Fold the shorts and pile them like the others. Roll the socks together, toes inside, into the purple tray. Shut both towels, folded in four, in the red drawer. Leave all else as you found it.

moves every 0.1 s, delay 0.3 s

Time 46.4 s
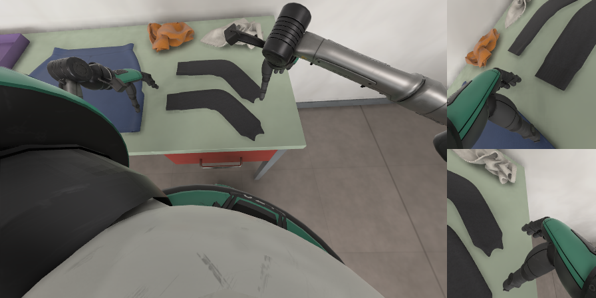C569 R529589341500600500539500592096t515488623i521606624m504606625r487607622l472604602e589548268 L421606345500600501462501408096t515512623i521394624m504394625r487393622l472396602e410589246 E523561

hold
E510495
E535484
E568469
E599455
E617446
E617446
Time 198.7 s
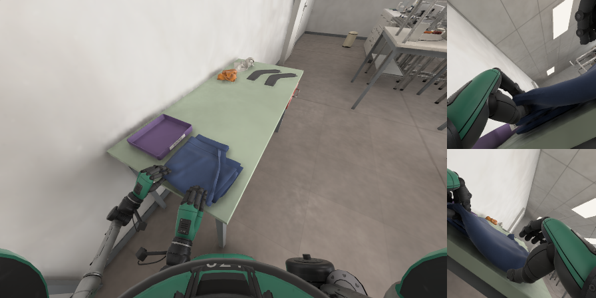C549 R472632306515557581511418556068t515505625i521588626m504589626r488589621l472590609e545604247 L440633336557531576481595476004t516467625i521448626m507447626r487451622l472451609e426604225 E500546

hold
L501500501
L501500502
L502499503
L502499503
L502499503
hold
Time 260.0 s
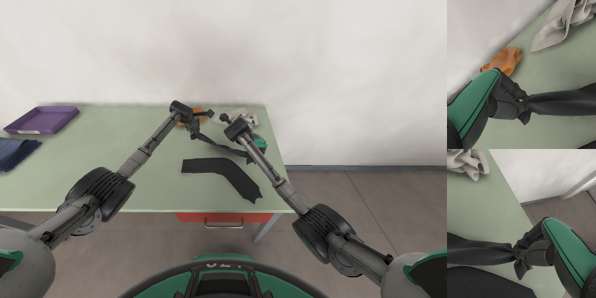C549 R529624355499600501584500554000t514543625i522552626m503551625r487547622l472549609e555594271 L465624390500600501500501400000t515459625i522446627m502451624r487453622l473451609e432579286 E500546

R499499481 L499498477m502511494e485508487
R501500480500499500500 L501500477
R503501481 L503501477499500500500
R506503481 L505503477499499500500t506456473
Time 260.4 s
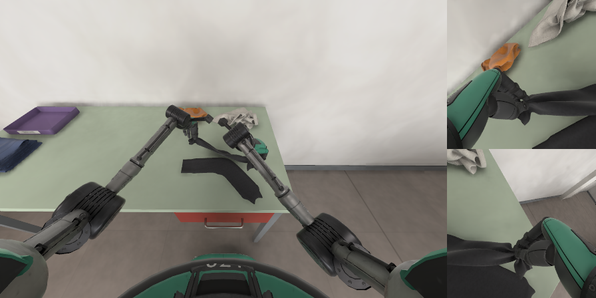C549 R528623345499600500583500555000t514543625i522552626m503551625r487547622l472549609e557597266 L464623379500600501500501400000t515459625i522446627m503451625r487453622l473451609e426584280 E500546

R508504482500499500500 L506504478
R507505482 L505506479
R504507483 L504506480500499500500
R501510484499499499500 L500509482
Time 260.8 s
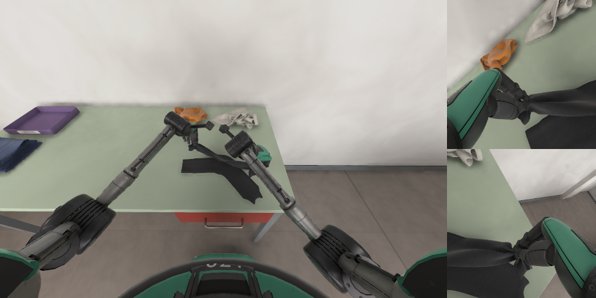C549 R529624337499600500583500556000t514543625i522552626m503551625r487547622l472549609e560600260 L466623369500600500501500400000t515459625i522446627m504451625r487453622l473451609e421588274 E500546

R498512485 L496512485
R494513487500499500500 L493514488499499500500
R493514489e503502492 L491514490
R494512492 L492512493
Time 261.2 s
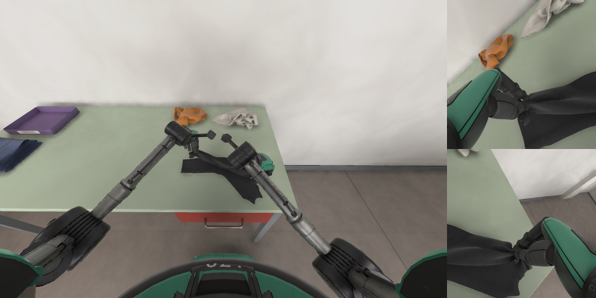C549 R531627330500600500582500557000t514543625i522552626m503551625r487547622l472549609e563602253 L466627362500600501502501400000t515459625i522446627m504450625r487453622l473451609e419591268 E500546

R495509495500499500500 L494510495
R497505497 L497505498
hold
hold
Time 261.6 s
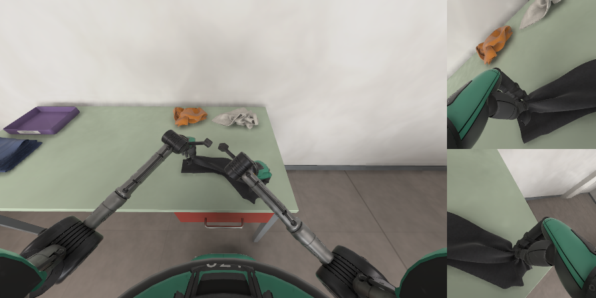C549 R529632327500600500582500558000t514543625i522552626m503551625r487547622l472549609e564603250 L464632358500600500503500400000t515459625i522446627m504450625r487453622l473451609e416593263 E500546

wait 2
R500502499 L499502499500499500500
R499505497 L498505498
R499509495 L496508497
R499511494500499500500 L495510496
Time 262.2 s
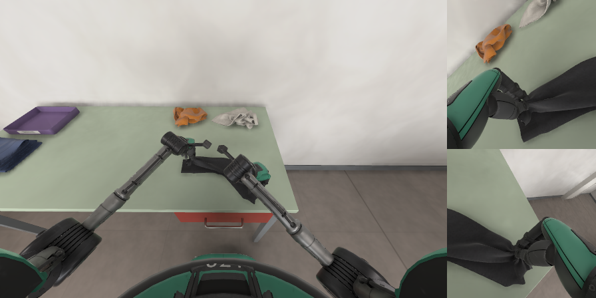C549 R528633326500600500581500559000t514543625i522552626m503551625r487547622l472549609e564603249 L463633358500600500503500400000t515459625i522446627m504450625r487453622l473451609e416593262 E500546

R499512494 L494511495500499500500
R499511494500499500500 L495510496
R499509495 L496508497
R500506497 L497505498
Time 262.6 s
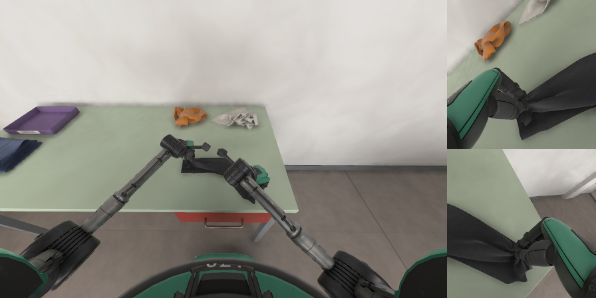C549 R528637324500600500581500559000t514543625i522552626m503551625r487547622l472549609e565604247 L461636357500600500503500400000t515459625i522446627m504450625r487453622l473451609e415593261 E500546

R500503498 L498503499
hold
hold
hold
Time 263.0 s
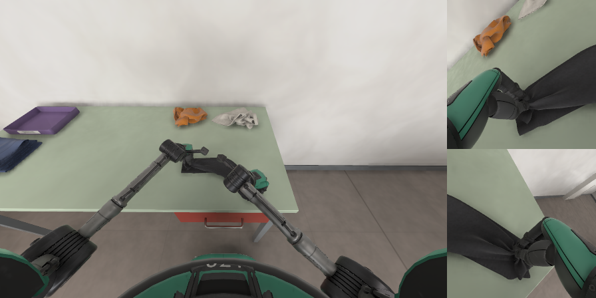C549 R527641322500600500580500560000t514543625i522552626m503551625r487547622l472549609e565604245 L460640355500600500504500400000t515459625i522446627m504450625r487453622l473451609e414594259 E500546

hold
hold
L501500500
hold
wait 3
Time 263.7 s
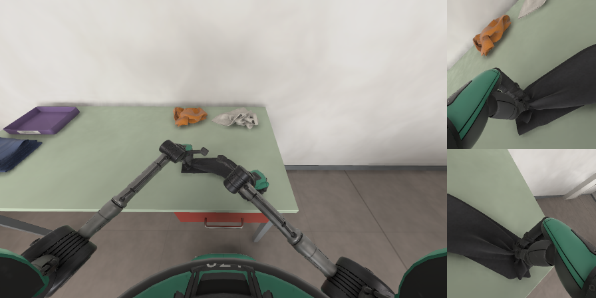C549 R527641322500600500580500560000t514543625i522552626m503551625r487547622l472549609e565604244 L460640355500600500504500400000t515459625i522446627m504450625r487453622l473451609e414594259 E500546

Rt506537479i497479489m502493495r500504501l499503501 Lt505463479i497524488m500507495r500496501l499497501
Rt503510494i499499498m501508499r500512501l497513502 Lt501489494i499503498m500491500r499485502l497486502
Rt501480500i499521500m500522501r499526501l499526501 Lt500520500i499480500m500479500r498471501l498473501
Rt501469500i499527500m500525500r500527500l501526499 Lt500529500i499478499m501476500r499472499l501473499
Rt501466500i499525498m500520500r501516499 Lt500532501i499479498m500481500r501482498
Rt500484500i500511499r501509499l502509498 Lt500515500i500489498m500488500l502491499
Rm500503500 Lt500504500
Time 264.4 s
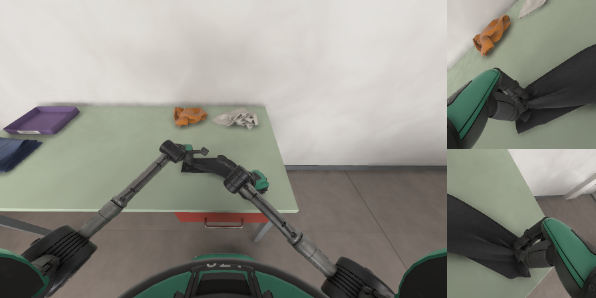C549 R527641322500600500580500560002t514542623i522558626m504561625r487561623l469563611e565604244 L460640355500600500504500400004t515459623i522441627m504440625r486437623l470436611e414594259 E500546

Rt499501500i500499500 Lt500499500i500499500
Ri500499500
Rt500501500
hold
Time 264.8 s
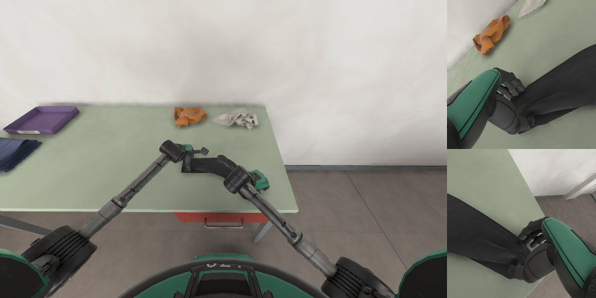C549 R527641322500600500580500560054t515512624i521581625m504580625r488580622l472582609e565604244 L460640355500600500504500400053t515488624i521420625m504420625r487420621l472417610e414594259 E500546

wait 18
R500492500 L500493500
R500484500 L500486500
R500477500500499500500 L500478500
R500474500500497500500 L500475500
R501473500500492500500 L499474500
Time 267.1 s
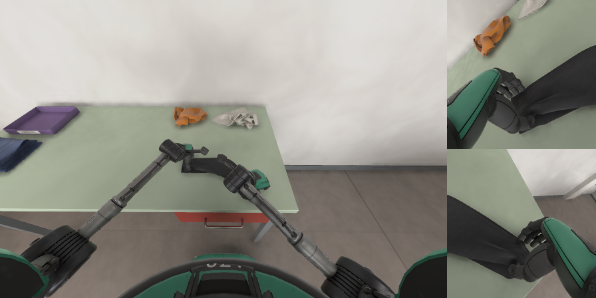C549 R527640322500600500580500560052t515513624i521580625m504580625r488580622l472582609e565604245 L460639355500600500504500400052t515487624i521420625m504419625r487419621l472417610e414594259 E500546

R503476499500487500500 L498476499e493494505
R505478499500484500500 L497478498500501500500
R506479499500483500500e522494503 L495478498
R507479499500483500500e524493502 L493479498500501500500
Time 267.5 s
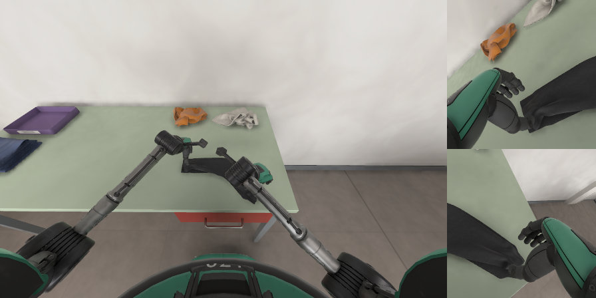C549 R527628322500600500575500566052t515513624i521580625m504580625r488580622l472582609e566603246 L460628355500600500504500400052t515487624i521420625m504419625r487419621l472417610e413593260 E500546

R509480498500484500500 L492481497500501500500
R512483498500484500500 L491483496500502500500
R513485497500484500500 L489484496
R515487497500484500500 L488486495499501500500
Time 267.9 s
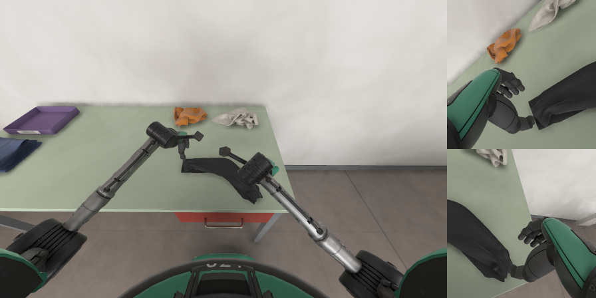C549 R530621322500600500560500580052t515513624i521580625m504580625r488580622l472582609e575601247 L457621354500600500503500400052t515487624i521420625m504419625r487419621l472417610e409590261 E500546

R516489497500484500500 L487489495
R516492497500485500500 L487493495500501500500
R514495498500487500500 L488495495500501500500
R511497498500490500500 L490497496
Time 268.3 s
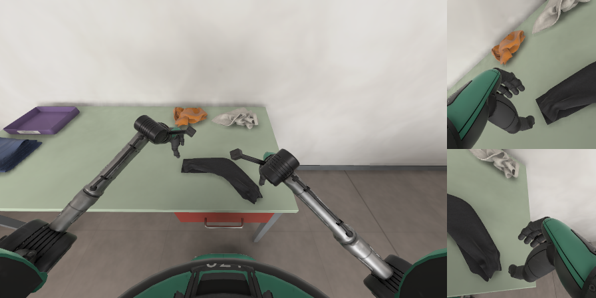C549 R536614320500600500537500593052t515513624i521580625m504580625r488580622l472582609e585598245 L453613352500600500501500400052t515487624i521420625m504419625r487419621l472417610e406588260 E500546

R509498498500493500500 L492498497
R505499499500496500500
hold
L500500500
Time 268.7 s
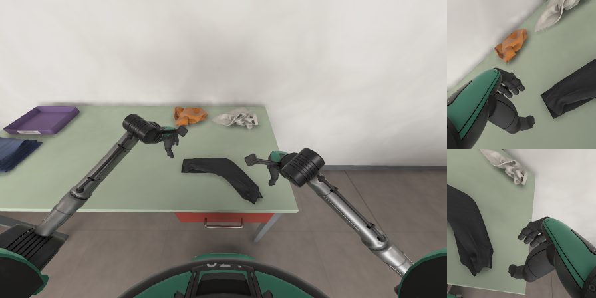C549 R541612320500600500520500598052t515513624i521580625m504580625r488580622l472582609e595593240 L448612350500600500500500400052t515487624i521420625m504419625r487419621l472417610e402587258 E500546

hold
Rt500497500i500503500m500503500r500503500l500503500
R498500499501497500500r500504500
R495501498501494501500l500503500
R492503497501490501500
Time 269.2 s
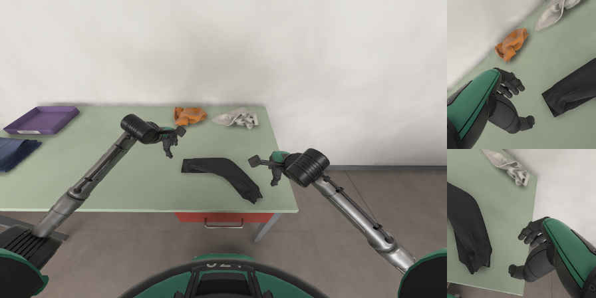C549 R542612319500600500518500598052t515513624i521580625m504580625r488580622l472582609e597592239 L447612350500600500500500400052t515487624i521420625m504419625r487419621l472417610e401586257 E500546

R490504497502487501500
R489506496502485500500
R489509496502485500500
R489511497502485501500
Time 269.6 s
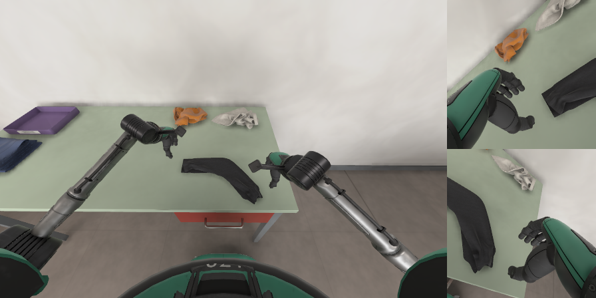C549 R540612319499600501507499600057t515511624i521583625m504583625r487584622l472586609e598591238 L447612350500600500500500400052t515487624i521420625m504419625r487419621l472417610e401586257 E500546

R490513497502484501500
R491514498502484501500
R493515498503485501500e512488497
R494516499503485502500
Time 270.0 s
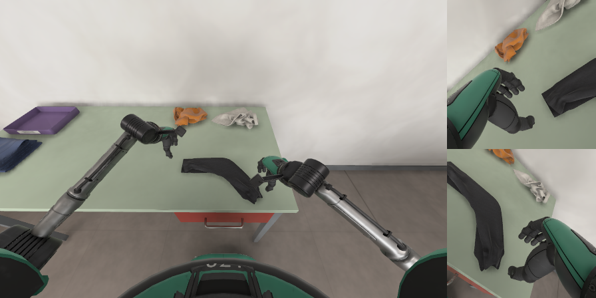C549 R536616318499600504488496599058t515511624i521583625m504583625r488584622l472586609e602588236 L447612350500600500500500400052t515487624i521420625m504419625r487419621l472417610e401586257 E500546

R494517499502484501500
R495518499502484501500
R495519499502485501500
R496520500502486501500
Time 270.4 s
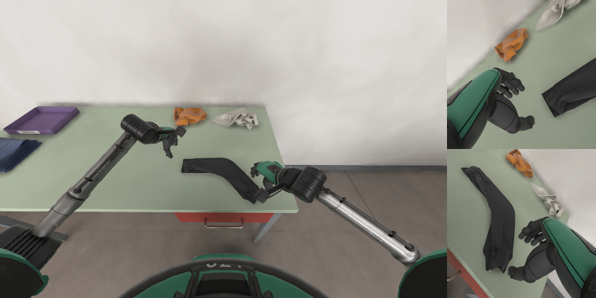C549 R532623317496600507463492593058t515511624i521583625m504583625r488584622l472586609e606584235 L447612350500600500500500400052t515487624i521420625m504419625r487419621l472417610e401586257 E500546

R498520500502488501500
R499521501502493501500
R499521501
R499518501501500501500
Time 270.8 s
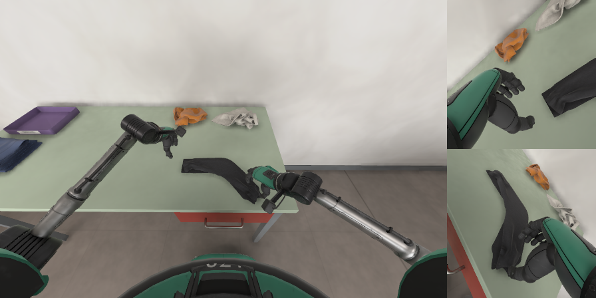C549 R530631317494599509444490582058t515511624i521583625m504583625r488584622l472586609e609581236 L447612350500600500500500400052t515487624i521420625m504419625r487419621l472417610e401586257 E500546

R499513500
R500507500
R500502500
hold
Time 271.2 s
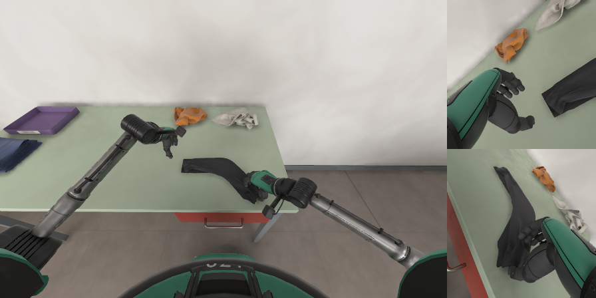C549 R530640318493599510441487580058t515511624i521583625m504583625r488584622l472586609e608582235 L447612350500600500500500400052t515487624i521420625m504419625r487419621l472417610e401586257 E500546

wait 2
R500501500
R500503501499500500500
R500504501
R499503501499500499500
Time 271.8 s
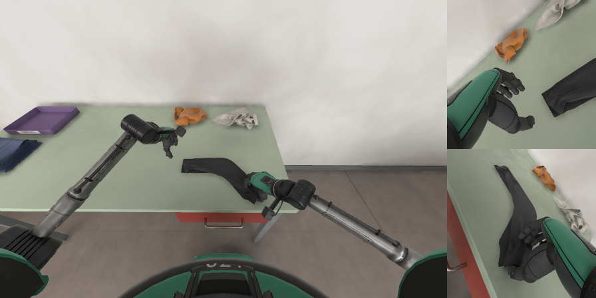C549 R530641318493599510441487580058t515511624i521583625m504583625r488584622l472586609e608583235 L447612350500600500500500400052t515487624i521420625m504419625r487419621l472417610e401586257 E500546

R499504500
R500504500
hold
hold
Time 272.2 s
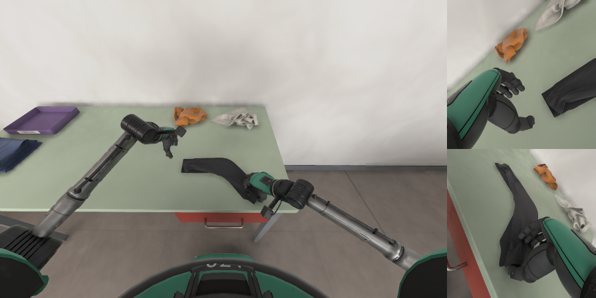C549 R529642318493599509441489580058t515511624i521583625m504583625r488584622l472586609e607583235 L447612350500600500500500400052t515487624i521420625m504419625r487419621l472417610e401586257 E500546

R499502500t500503500i500497500m500497500r500497500l500496500
R499502501t500505500i500495500m500495500r500495500l500494500
R499502502501500501500i500495500m500495500r500495500l500494500
R498501502i500495500m500495500r500495500l500494500
R498501502502500501500t500505500i500495500m500495500r500495500l500494500
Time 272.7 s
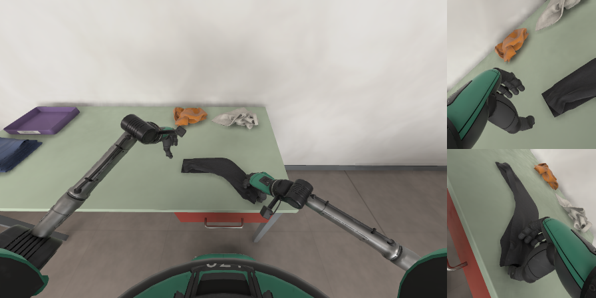C549 R529643318493599509441489580057t515510624i521583625m504583625r488584622l472585609e606584236 L447612350500600500500500400052t515487624i521420625m504419625r487419621l472417610e401586257 E500546

R498502502i500495500m500495500r500495500l500494500
R499502501502500501500t500505500i500495500m500495500r500494500l500494500
R498502501502500502500i500495500m500495500r500494500l500494500
R498502502t500505500i500495500m500495500r500494500l501495500
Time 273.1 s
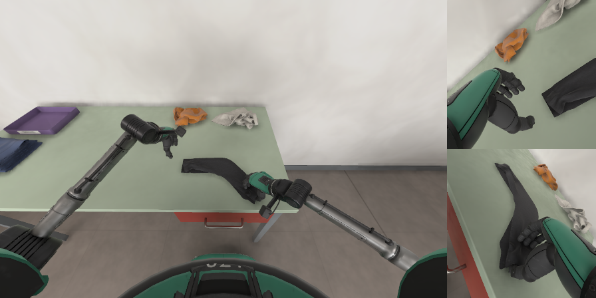C549 R529643319493599510441488580047t515514624i521576625m504576625r488577622l472576609e606584236 L447612350500600500500500400052t515487624i521420625m504419625r487419621l472417610e401586257 E500546

R498502502502500502500t501505500i500495500m500495500r500494500l501495500
R498502502t501506500i500495500m500495500r500494500l500495500
R498502501502500502500t500506500i500495500m500495500r500494500l500495500
R498502502503500502500t500506500i500495500m500495500r500494500l500495500
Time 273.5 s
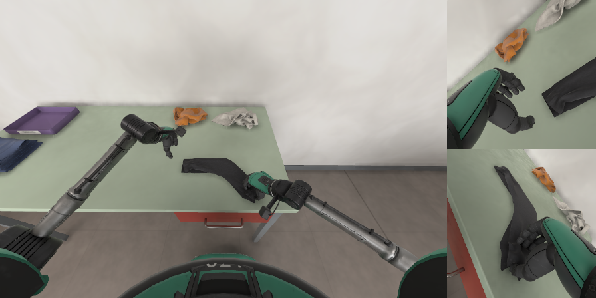C549 R528643320491599512441485579038t514517624i521569625m504569625r488569622l472569609e606585236 L447612350500600500500500400052t515487624i521420625m504419625r487419621l472417610e401586258 E500546

R499502502504500502500t500506500i500495500m500495500r500494500l500495500
R499502502504500502500t500506500i500495500m500495500r500494500l500495500
R499502501503500503500t500506500i500495500m500495500r500494500l500495500
R499502501504500503500t500506500i500495500m500495500r500494499l500495500
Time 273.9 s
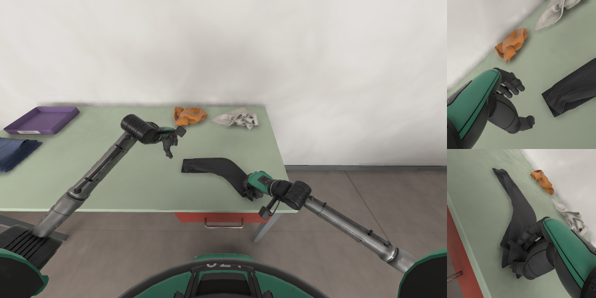C549 R527643320489598515441482579026t515522624i521563625m504563625r488561622l472563609e605585235 L447612350500600500500500400052t515487624i521420625m504419625r487419621l472417610e401586257 E500546

R499502501505500504500t500506500i500494500m500495500r500494499l500495500
R499502501505500504500t500506500i500494500m500495500r500494500l500495500
R499502501506500505500t500505500i500494499m500494500r500495500l500495500
R499502501508500506500t500506500i500493499m500494500
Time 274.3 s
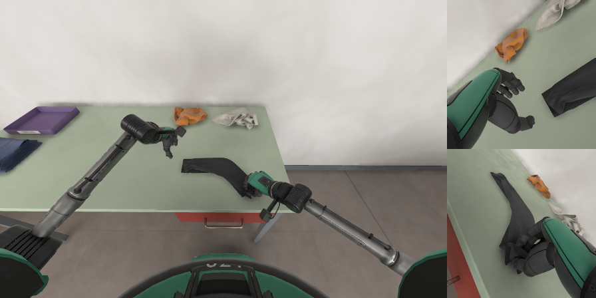C549 R526643321486597519442477578014t515529624i521558626m504557625r487555622l472557609e605585233 L447612350500600500500500400052t515487624i521420625m504419625r487419621l472417610e401586257 E500546

R500502500508501506500t500506500m500494499
R500503500505501504500t501510497i499494498m500495497
R500503500t503528489i498484494m501490495
R500503501501500500500t506541478i497476488m502485492
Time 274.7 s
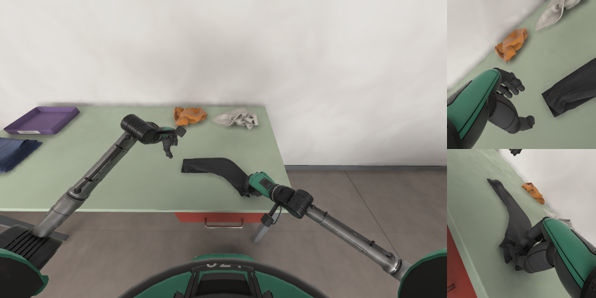C549 R526643322478594528444465575002t515534625i522552626m504552627r487548622l472550609e605586230 L447612350500600500500500400052t515487624i521420625m504419625r487419621l472417610e401586257 E500546

Rt506545474i494473486m502484491
Ri493476487m502483490
Ri495474486
hold
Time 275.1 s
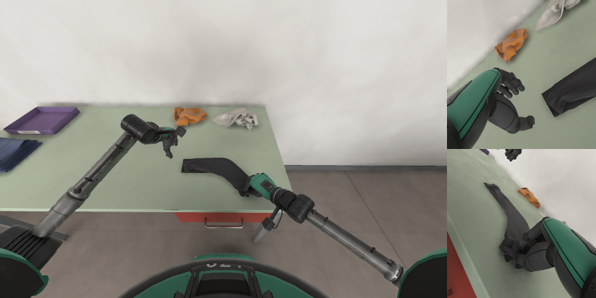C549 R525643322476591533446459573000t515536625i525550626m503552627r487547622l472549609e604587227 L447612350500600500500500400052t515487624i521420625m504419625r487419621l472417610e401586257 E500546

R500499501498500499500
R499497502496500497500
R498495503493500495500
R498493503492500494500
R497492503491500493500
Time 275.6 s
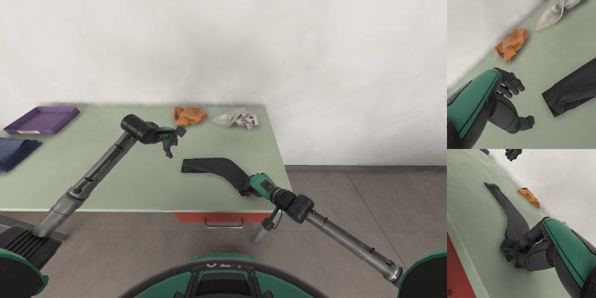C549 R525643322476592532445460574000t514537624i522551626m504552627r487547621l472549609e604587227 L447612350500600500500500400052t515487624i521420625m504419625r487419621l472417610e401586257 E500546

R497491503490500492500
R497492504490499492500
R497493504490499493500
R497494504490500493500
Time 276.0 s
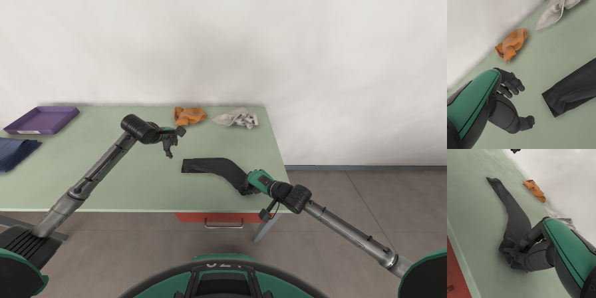C549 R525640323484596522443473577000t514537625i522551626m505552627r487547621l472549609e604586233 L447612350500600500500500400052t515487624i521420625m504419625r487419621l472417610e401586257 E500546

R497494505490500492500
R496494505490500492500
R496495505490500492500
R496495505490500493500
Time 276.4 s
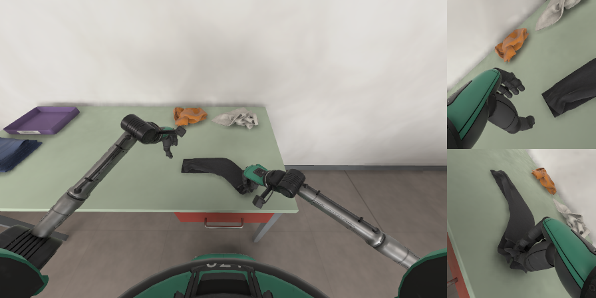C549 R524638324494600508441491580000t514537625i522551626m505552627r487547621l472549609e602587242 L447612350500600500500500400052t515487624i521420625m504419625r487419621l472417610e401586257 E500546

R496496506490500493500
R497496506491500493500m501483491
R497497504492500493500
R498498503494500495500
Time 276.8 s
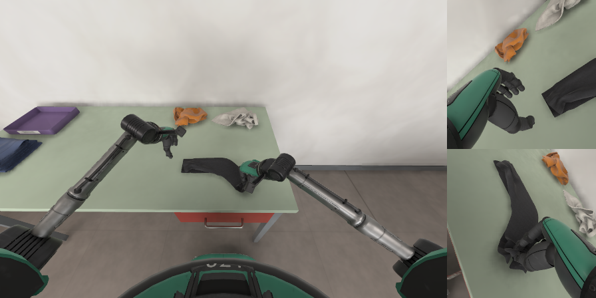C549 R523636325505600493441509580000t514537625i522551626m505551627r487547621l472549609e597589252 L447612350500600500500500400052t515487624i521420625m504419625r487419621l472417610e401586257 E500546

R498498502496500497500
R499499501
R499499500499500499500
R500500500
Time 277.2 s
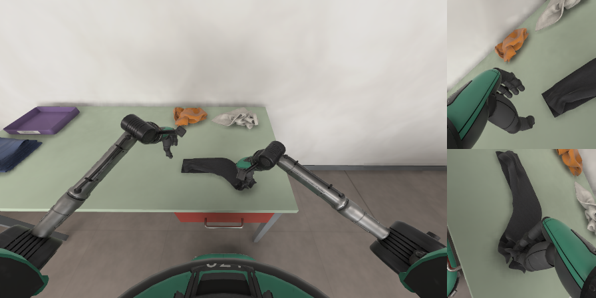C549 R522634327514597481442523578000t514537625i522550626m503550627r487547621l472549609e591589259 L447612350500600500500500400052t515487624i521420625m504419625r487419621l472417610e401586257 E500546

hold
hold
hold
R500500501498500499500
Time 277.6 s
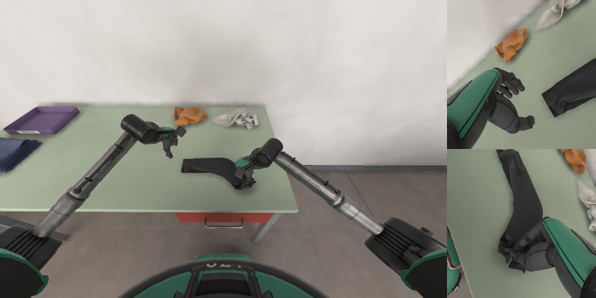C549 R521634327515597479442526578000t514537625i522550626m503550627r487547621l472549609e590589261 L447612350500600500500500400052t515487624i521420625m504419625r487419621l472417610e401586257 E500546

R499500502496500497500
R498500502494500495500
R497500503493500494500
R497501504491500494500
R497501503491499493500
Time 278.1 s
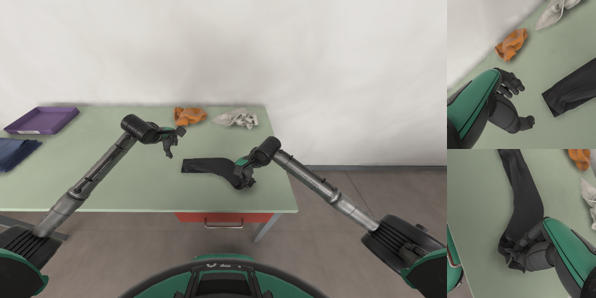C549 R521634327518595476443530577000t514537625i522550626m503550627r487547621l472549609e589589263 L447612350500600500500500400052t515487624i521420625m504419625r487419621l472417610e401586257 E500546

R498502503491499492500
R498502503491500493500
R498502503490500493500
R498502503491500493500
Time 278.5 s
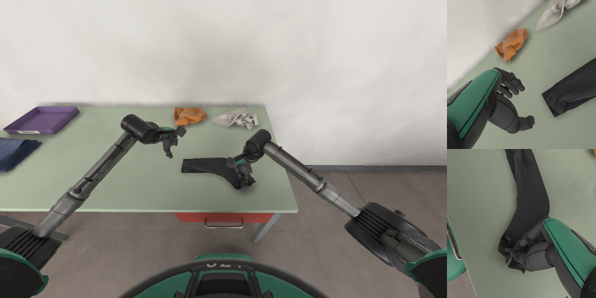C549 R521635328527589464446545571000t514537625i522550626m503550627r487547621l472549609e582588269 L447612350500600500500500400052t515487624i521420625m504419625r487419621l472417610e401586257 E500546

R498503503491500493500
R498504503491500493500
R498504503491500493500
R498505502491500493500
